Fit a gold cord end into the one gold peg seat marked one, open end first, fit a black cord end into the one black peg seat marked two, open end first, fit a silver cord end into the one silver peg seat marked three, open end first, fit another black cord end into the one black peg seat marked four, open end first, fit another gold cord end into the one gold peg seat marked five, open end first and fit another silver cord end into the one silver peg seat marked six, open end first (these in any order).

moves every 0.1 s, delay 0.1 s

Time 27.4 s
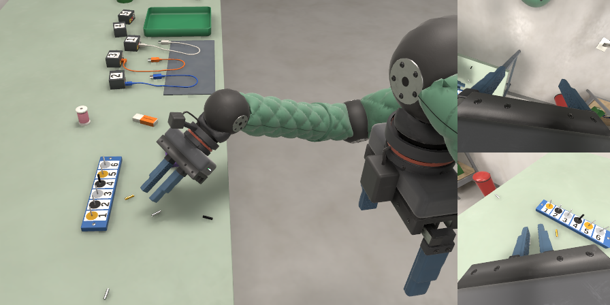C539 R462658411431555453435481573018e588683507 L545602334500600500517500401110e603567225

R505514496485506495500e523541448
R503513497489504496500e517529457
R502509499495502498500e510518470
R501504500498501500500e504508482
R501500500
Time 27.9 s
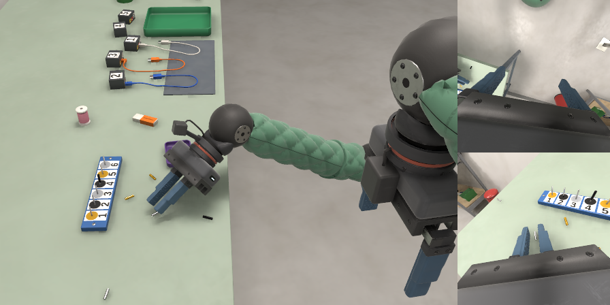C539 R464665410431550448440500580018e600703484 L545602334500600500517500401110e603567225

hold
hold
R500502500e499503491
R500505499e502506484
R501506499e503507481
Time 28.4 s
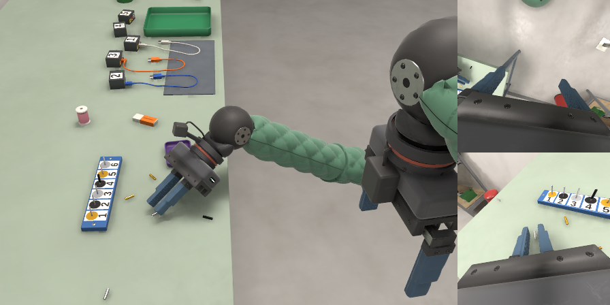C539 R464666410431550448440500580018e601703483 L545602334500600500517500401110e603567225

R501504500e503506481
Re502506482
R501500501e500505483
Re499503488
hold
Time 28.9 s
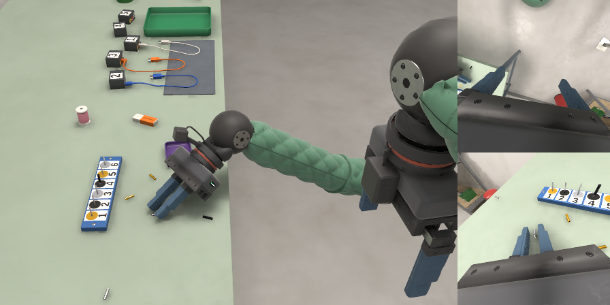C539 R464668409431550448440500580018e603707474 L545602334500600500517500401110e603567225

hold
R501499501500500500482
hold
hold
hold
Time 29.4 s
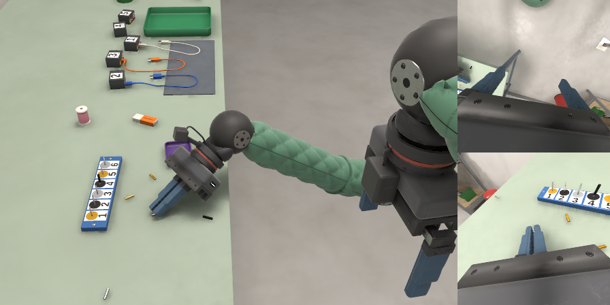C539 R464668410431550448440500580004e603708473 L545602334500600500517500401110e603567225

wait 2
R500495500501500500500e495499492
R500489501502499500500e492498486
R499480502507497502500e486495484
R498475503512496504500e481491484
R496476505515494505500e478489488
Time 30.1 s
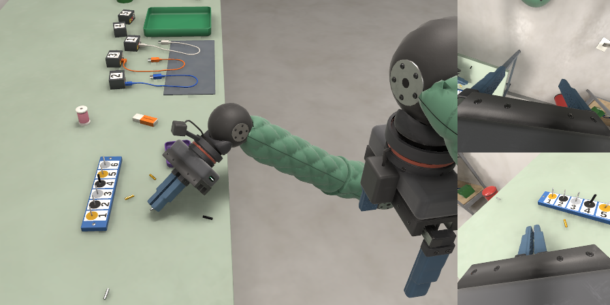C539 R463661410431553450437491577004e599706468 L545602334500600500517500401110e603567225

R495483507516493504500
R493491509518492504500
R492495510518492504500
R492497510517491504500
R492498510517491504500
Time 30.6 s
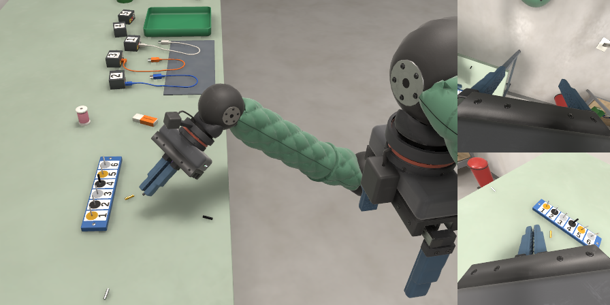C539 R460657413433561458430467563004e591700473 L545602334500600500517500401110e603567225

R492498510517491504500
R492498510517491504500
R493497510517490503500
R493498510517490503500e483478520
R492498510517490502500e484477519
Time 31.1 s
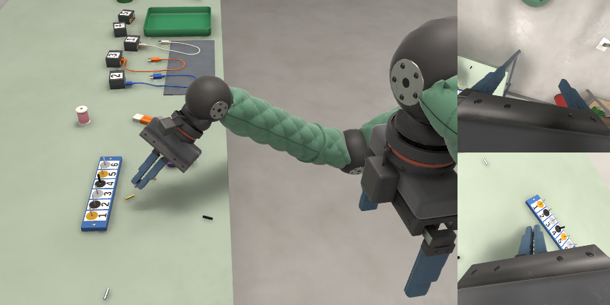C539 R455657419435569467424446537004e584691485 L545602334500600500517500401110e603567225

R492498510516490502500e485478516
R492497510517489502500
R493498510517489501500
R492497511517490501500
R493498510516490501500
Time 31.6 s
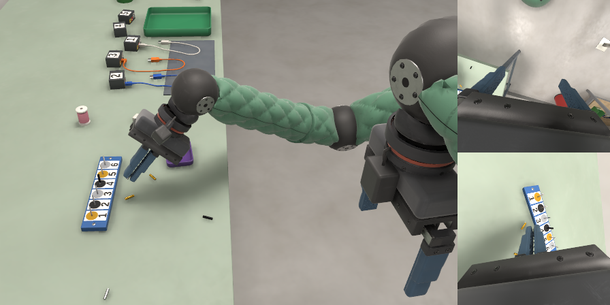C539 R451657424438575477422438504004e577679495 L545602334500600500517500401110e603567225

R493498510516489501500
R492498510516488500500
R492497511516488499500
R493497511516488499500
R493498510516488499500
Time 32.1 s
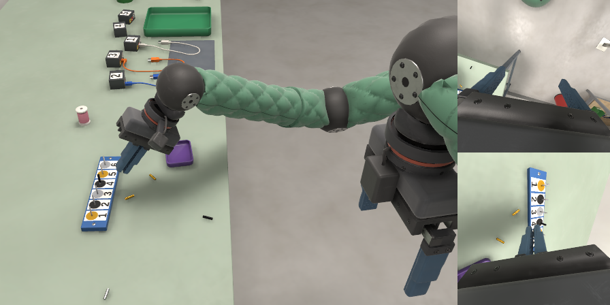C539 R446657430442581489425442467004e570667502 L545602334500600500517500401110e603566225

R492497510515488499500
R492497510515488498500
R493497511515488498500e487479503
R493497511515488498500e488479503
R493497511515488498500
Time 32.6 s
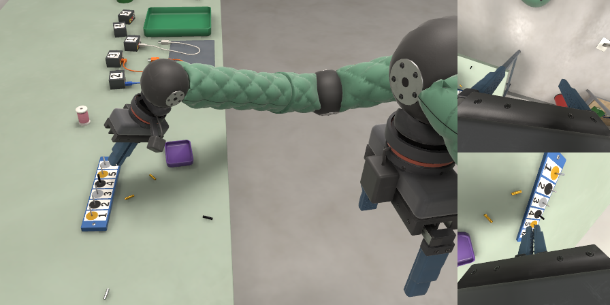C539 R442656435446584499433456440004e566659505 L545602334500600500517500401110e603566225

R492497511515488497500
R492497511515488496500
R492498511515487496500
R493498510515487496500
R495499509515487496500
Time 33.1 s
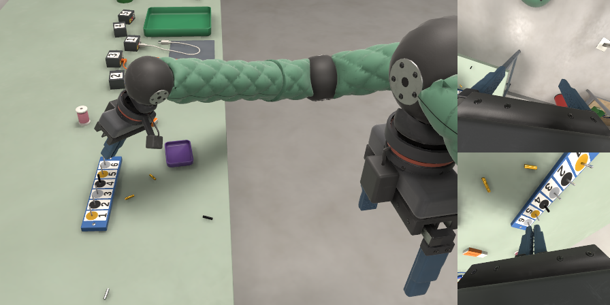C539 R437656441450586510447480417004e561649507 L545602334500600500517500401110e603566225

R496500507513488495500
R497501505511491496500
R499502503508494497500
R501502501504497499500
R501501500
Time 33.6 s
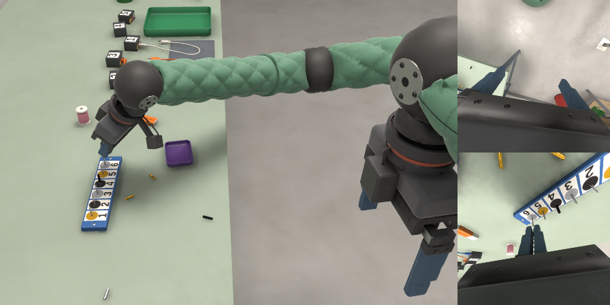C539 R435658444454587519461500408004e558643507 L545602334500600500517500401110e603566224

hold
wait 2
R501498500
R500499501
R500500501
R501501500
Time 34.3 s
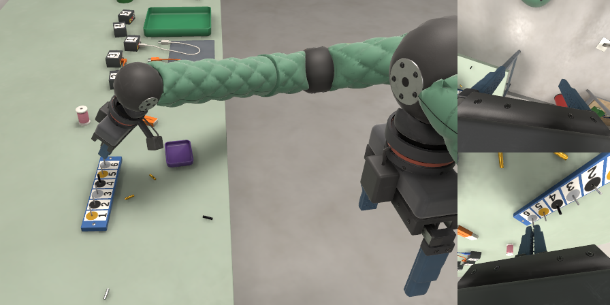C539 R435658444454587519461500408004e558643507 L545602334500600500517500401110e603566224

hold
R501500500
R501501500
R501502500
R501503499
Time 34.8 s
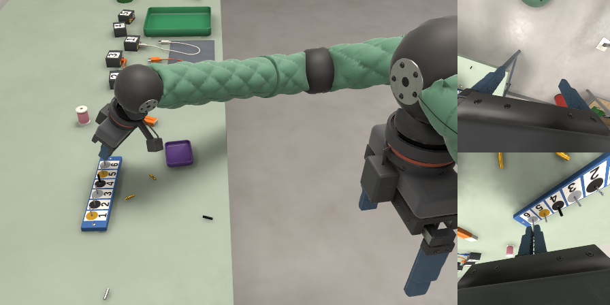C539 R435660444454587519461500408004e558644507 L545602334500600500517500401110e603566224

R501503500
R501504500
R501504500
R501504500
R501504500
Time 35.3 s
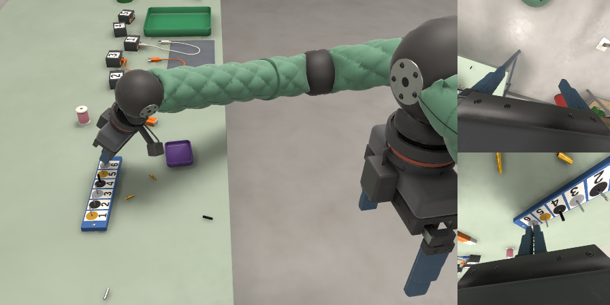C539 R435662444454587519461500408004e559645507 L545602334500600500517500401110e603566224

R501504500
R501503500
R501501500
hold
hold
R501499500500500500510
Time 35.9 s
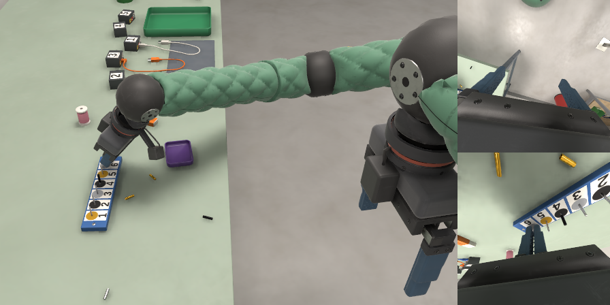C539 R435664444454586519461500408004e559646507 L545602334500600500517500401110e603566224

R501499500500500500509
hold
hold
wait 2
R501495499
R502490499e494495495
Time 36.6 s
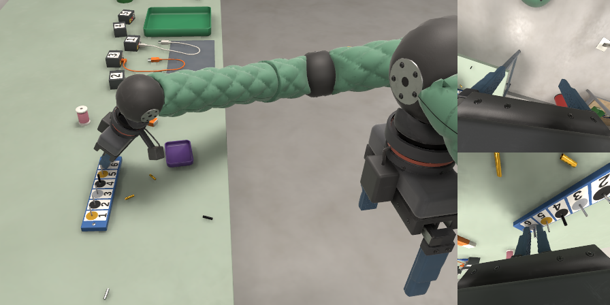C539 R435665444454587519461500408013e559646507 L545602334500600500517500401110e603566224

R504483498499499497500
R506479497498499493505
R511481493496500488500
R516487490494500485500
R522492486494500482500
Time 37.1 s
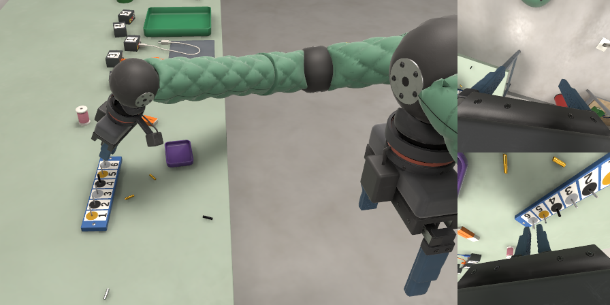C539 R437658442462591516462501407016e557642505 L545602334500600500517500401110e603567224

R526496485494500482500
R528498482494499482500e491494485
R529499482493499481500e491488490
R528498483493500481500e491486492
R529499483493500481500e491487492
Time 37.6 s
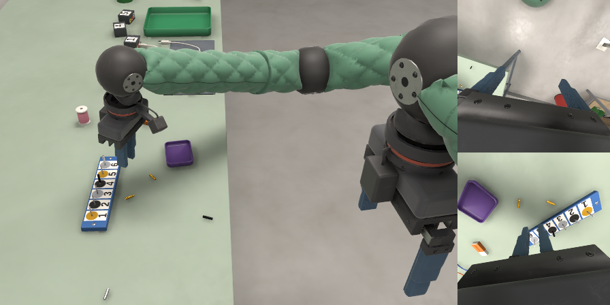C539 R449656434492600505464502407018e553639501 L545602334500600500517500401110e603566225

R529499483493500481500e492490491
R529499483493499481500e493491491
R529499482493499482500e493493490
R529499482493500482500e493489493
R529500482493500482500e493487495
